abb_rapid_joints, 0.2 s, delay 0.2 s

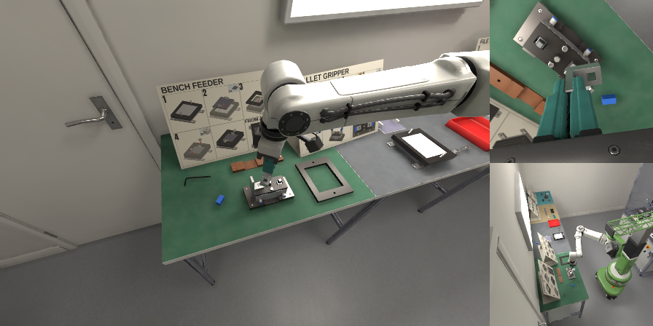R joints 55 92 -100 125 85 -80 24, 777 -9 177, 0 0 -100, -73 69 0, 7. Torso joints 513. Base. Head -22 50. Camera 513 167 569, 59 -23 -77, -37 -93 0
MoveAbsJ [54.9,91.8,-100.4,125.4,85.5,-80.2,24.2], vmax, fine, tool0;
g_MoveTo 6.9;
Set_torso [512.8];
Set_base [0.0,0.0,0.0];
Set_head [-21.6,50.5];

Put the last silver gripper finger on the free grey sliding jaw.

MoveAbsJ [59.0,91.8,-100.3,122.4,86.0,-80.3,45.8], vmax, fine, tool0;
g_MoveTo 0.0;
Set_torso [513.8];
Set_head [-21.7,50.4];
